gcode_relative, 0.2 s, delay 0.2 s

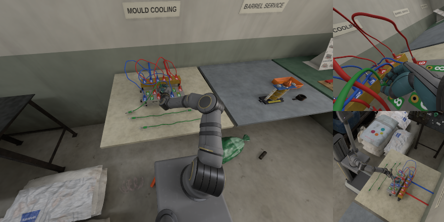R 701 87 115, 84 50 -21, 51 -86 -2, 8, tips 13 29 104, 20 50 105, 6 49 104. Base. Head -9 52. Camera 13 146 675, 62 -9 -78, -15 -99 0

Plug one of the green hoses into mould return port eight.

G91 G1 X1.1 Y-0.4 Z-3.6 A0.0 B0.0 C0.0 S0.0
